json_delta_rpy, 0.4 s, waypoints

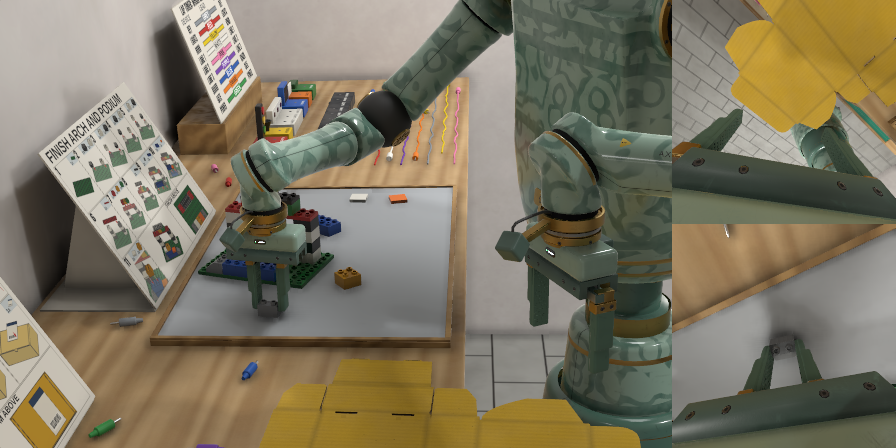R 509 -191 33, 2 0 -100, 79 -61 1, 31. L 318 320 168, 0 0 -100, -1 -100 0, 110. Base. Camera 905 1207 736, -32 -87 -37, -93 36 -6

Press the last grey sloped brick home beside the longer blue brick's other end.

{"right": {"position": {"x": -15.0, "y": -23.1, "z": 34.1}, "rotation": {"roll": 0.6, "pitch": -0.1, "yaw": -21.2}, "grip": 0.00}, "left": {"position": {"x": -0.1, "y": 0.0, "z": 0.0}}}
